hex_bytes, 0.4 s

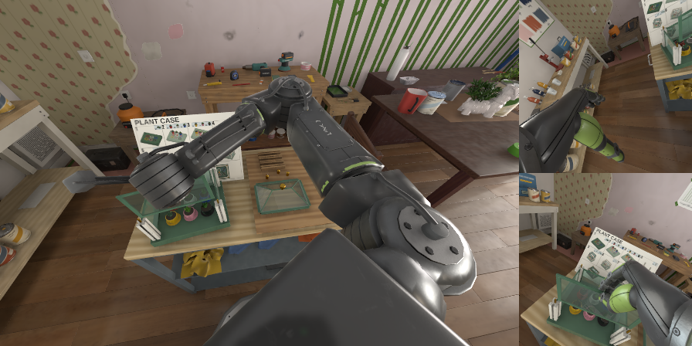R -247 350 272, -36 93 9, -26 -19 95, 0, tips 15 42 123, 23 54 125, 6 53 125, -10 43 56, -22 42 51. L -492 282 -143, 0 100 0, 63 0 -78, 96, tips 15 12 123, 21 -106 124, 4 -106 125, -13 -107 122, -28 -104 102. Base. Head -39 48. Camera 626, 0 74 67, 100 0 0

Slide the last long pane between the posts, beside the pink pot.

7B47D19017F47F37F2FFF800800800800800800800800800800800800800800800800800800800800800000800800800800800800800800800800800800800800800800800800800800
